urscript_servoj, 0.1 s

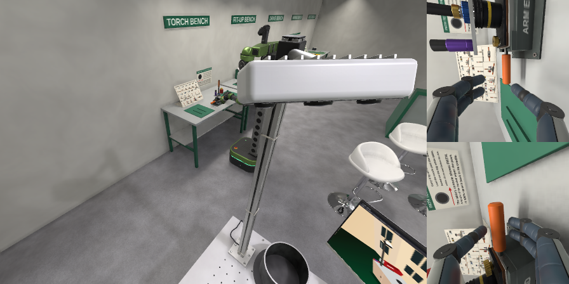R joints -19 -3 67 24 46 157, 603 -121 839, 91 1 -41, -41 -1 -91, 36, tips 0 -27 145, 12 26 147, -12 26 147. L joints -15 -18 109 -11 -60 11, 523 144 888, 95 -7 -31, -30 13 -94, 44, tips 0 31 146, 12 -30 147, -12 -30 147. Torso joints 686. Base. Camera -917 1910 1866, 52 -62 -59, -76 -65 1
servoj([-0.3230, -0.0606, 1.1713, 0.4197, 0.7963, 2.7482]) # right
rq_move(182) # right
set_thumb([0.000, -0.027, 0.145]) # right
set_index([0.012, 0.026, 0.147]) # right
set_middle([-0.012, 0.026, 0.147]) # right
servoj([-0.2704, -0.3169, 1.8952, -0.1959, -1.0474, 0.1844]) # left
rq_move(166) # left
set_thumb([0.000, 0.031, 0.146]) # left
set_index([0.012, -0.030, 0.147]) # left
set_middle([-0.012, -0.030, 0.147]) # left
set_torso([0.686])
set_base([0.000, 0.000, 0.0000])

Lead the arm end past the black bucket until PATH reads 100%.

rq_move(183) # right
set_index([0.012, 0.025, 0.147]) # right
set_middle([-0.012, 0.027, 0.147]) # right
servoj([-0.2880, -0.2351, 1.7611, -0.1784, -1.0197, 0.3435]) # left
set_thumb([0.000, 0.031, 0.145]) # left
set_index([0.012, -0.031, 0.147]) # left
set_middle([-0.012, -0.031, 0.147]) # left
